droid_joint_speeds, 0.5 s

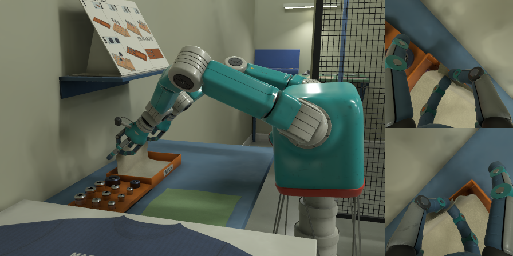R joints 110 31 -103 79 -115 55 86, 661 -54 113, 71 1 -71, -71 -1 -71, 0, tips 0 -7 120, 76 0 122, 0 5 119, -75 0 122. L joints 120 41 -122 90 -112 42 92, 657 154 112, 70 1 -72, 72 1 70, 0, tips 0 8 120, 75 0 122, 0 -4 118, -76 0 122. Torso joints 315. Base. Camera -11 1328 488, 32 -92 -22, -95 -32 -1

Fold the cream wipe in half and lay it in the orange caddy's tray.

[-0.01, 0.01, 0.02, 0.03, 0.08, 0.03, -0.03, 1.00, 0.000, 0.000, 0.000, 0.000, 0.000, 0.000, 0.000, 0.000, 0.000, 0.000, 0.000, 0.000, 0.00, 0.01, 0.00, 0.04, 0.08, -0.01, -0.09, 1.00, 0.000, 0.000, 0.000, 0.000, 0.000, 0.000, 0.000, 0.000, 0.000, 0.000, 0.000, 0.000, 0.000, 0.000, 0.000, 0.000]
